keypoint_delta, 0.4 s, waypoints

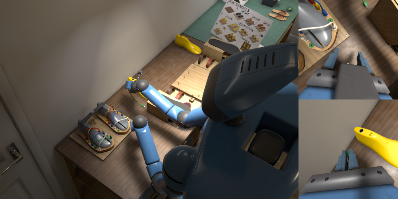R -133 1355 1330, -43 63 64, 89 41 20, 11. L -54 1399 1024, -5 88 48, 100 0 9, 60. Base. Camera 2285, 0 75 67, 100 0 0

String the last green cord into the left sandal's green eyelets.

R570408473468520431443522417 L500500501500500498500500499 B500500500
